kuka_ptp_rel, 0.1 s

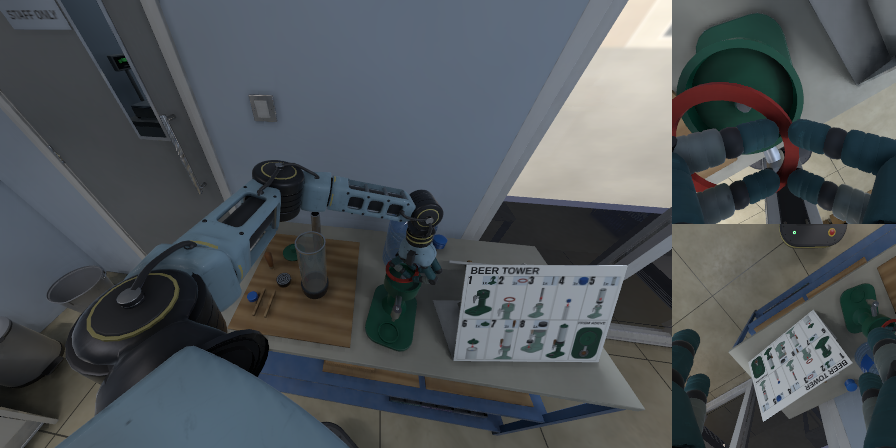R joints -13 147 51 88 -32 108 132, 365 -192 653, 0 0 -100, 0 100 0, 112, tips 19 -66 131, 19 66 131, -19 66 131, -19 -66 131. L joints 86 36 -99 85 -86 71 -39, 523 130 222, -1 -16 -99, 5 -99 16, 5, tips 19 10 109, 19 -11 109, -19 -10 108, -19 10 108. Torso joints 818. Base. Head 41 42. Camera 117 55 745, 55 49 -68, 66 -75 0

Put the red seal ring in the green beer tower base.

L: PTP_REL {A1 -0.94, A2 -0.65, A3 -0.23, A4 -1.11, A5 -0.39, A6 -0.82, A7 -0.43}
L: GRIP(0.0)
